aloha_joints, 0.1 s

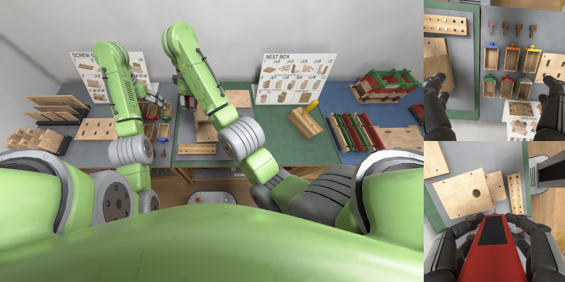R joints -35 18 79 21 110 159 -25, 500 87 299, 2 0 -100, -98 18 -2, 34, tips 20 -25 146, 18 25 145, -18 27 146, -18 -23 145. L joints 15 -2 81 39 105 165 4, 521 312 244, 0 -1 -100, -6 100 -1, 126, tips 18 89 137, 18 -89 137, -18 -89 137, -18 89 136. Torso joints 801. Base. Head 0 65. Camera 95 2 785, 42 0 -91, 0 -100 0
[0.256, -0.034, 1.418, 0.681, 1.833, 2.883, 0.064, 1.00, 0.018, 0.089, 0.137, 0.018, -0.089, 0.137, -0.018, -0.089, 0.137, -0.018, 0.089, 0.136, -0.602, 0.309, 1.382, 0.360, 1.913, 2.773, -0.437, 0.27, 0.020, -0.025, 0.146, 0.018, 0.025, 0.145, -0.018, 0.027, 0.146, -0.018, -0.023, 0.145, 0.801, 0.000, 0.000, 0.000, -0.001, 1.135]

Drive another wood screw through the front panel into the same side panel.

[0.255, -0.029, 1.418, 0.676, 1.832, 2.883, 0.065, 1.00, 0.018, 0.089, 0.137, 0.018, -0.089, 0.136, -0.018, -0.090, 0.136, -0.018, 0.090, 0.137, -0.646, 0.101, 1.545, 0.388, 1.941, 2.748, -0.360, 0.15, 0.018, 0.016, 0.123, 0.018, -0.026, 0.112, -0.018, -0.027, 0.111, -0.018, 0.027, 0.112, 0.800, 0.000, 0.000, 0.000, 0.000, 1.135]
